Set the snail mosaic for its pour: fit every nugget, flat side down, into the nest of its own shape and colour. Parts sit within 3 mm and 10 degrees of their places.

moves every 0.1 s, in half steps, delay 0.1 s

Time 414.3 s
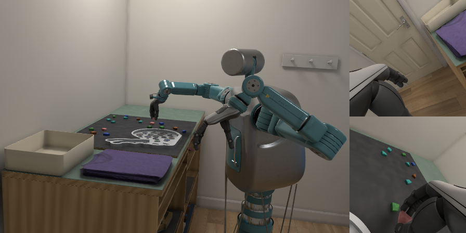C513 R477622778500600500458500591023t515527624i524565625m506565625e558578779 L532588528500600500599500514096t515512623i521394624m504394625e616577514

R486504372500482500500e447542480
R488506371499482498500e436544472
R487508374499482498500
R487510374499482498500
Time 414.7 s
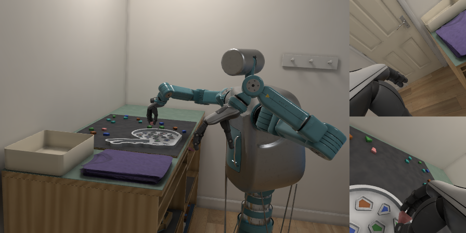C513 R475623750500600500446500584023t515527624i524565625m506565625e547587775 L532588528500600500599500514096t515512623i521394624m504394625e616577514

R488510376498482501500e430536451
R488512385498484501500e433506453
R492510414500488500500e449490466
R494506445499492498500e466488477
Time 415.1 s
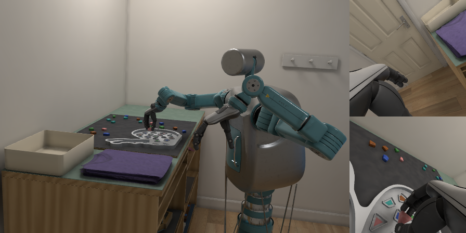C513 R473626725500600500436500577023t515527624i524565625m506565625e532594765 L532588528500600500599500514096t515512623i521394624m504394625e616577514

R497504472
hold
hold
hold
R489520501500502500500e500498500
